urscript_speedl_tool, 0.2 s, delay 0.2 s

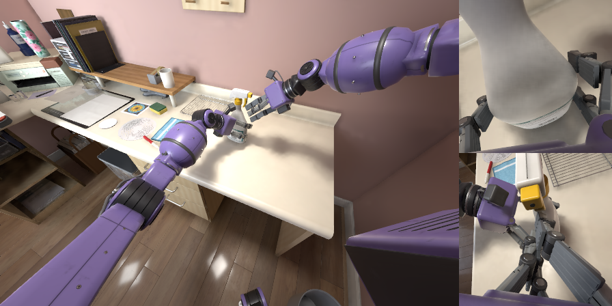R 91 369 551, -65 71 27, 66 36 66, 0. L 46 483 607, 57 59 58, 72 0 -70, 102. Camera 561, 0 75 66, 100 0 0

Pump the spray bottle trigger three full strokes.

speedl(in_tool([0.005, -0.001, 0.001, 0.00, 0.00, 0.00]), a=5) # right
rq_move(255) # right
speedl(in_tool([0.000, 0.002, -0.001, 0.04, 0.02, 0.02]), a=5) # left
rq_move(72) # left
